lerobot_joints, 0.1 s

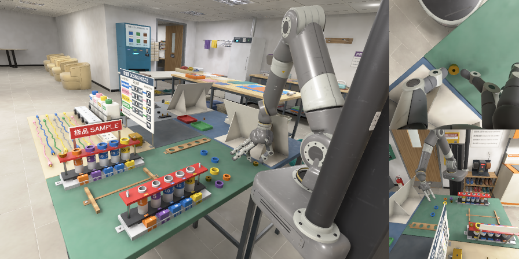R joints -4 27 -22 126 12 35 -113, 467 -113 838, 0 0 -100, 34 94 0, 29, tips 0 -28 176, 30 125 157, 0 25 178, -30 124 157. Torso joints 725. Base. Camera -275 549 1347, 86 -35 -37, -35 -94 8
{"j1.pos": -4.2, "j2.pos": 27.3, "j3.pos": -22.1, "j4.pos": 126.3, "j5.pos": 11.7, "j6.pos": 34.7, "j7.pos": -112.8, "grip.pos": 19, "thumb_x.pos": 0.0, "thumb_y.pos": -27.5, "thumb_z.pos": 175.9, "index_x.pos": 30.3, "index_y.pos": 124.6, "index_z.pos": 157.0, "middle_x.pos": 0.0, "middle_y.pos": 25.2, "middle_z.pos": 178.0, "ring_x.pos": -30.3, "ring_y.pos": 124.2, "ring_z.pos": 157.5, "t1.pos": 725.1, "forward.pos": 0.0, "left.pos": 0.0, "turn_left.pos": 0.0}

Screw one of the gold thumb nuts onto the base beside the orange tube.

{"j1.pos": -3.1, "j2.pos": 28.6, "j3.pos": -20.9, "j4.pos": 126.5, "j5.pos": 13.2, "j6.pos": 32.7, "j7.pos": -113.3, "grip.pos": 17, "thumb_x.pos": 0.0, "thumb_y.pos": -23.9, "thumb_z.pos": 175.8, "index_x.pos": 30.3, "index_y.pos": 123.8, "index_z.pos": 157.4, "middle_x.pos": 0.0, "middle_y.pos": 22.0, "middle_z.pos": 178.0, "ring_x.pos": -30.3, "ring_y.pos": 124.7, "ring_z.pos": 157.3, "t1.pos": 725.2, "forward.pos": -0.1, "left.pos": 0.1, "turn_left.pos": 0.0}
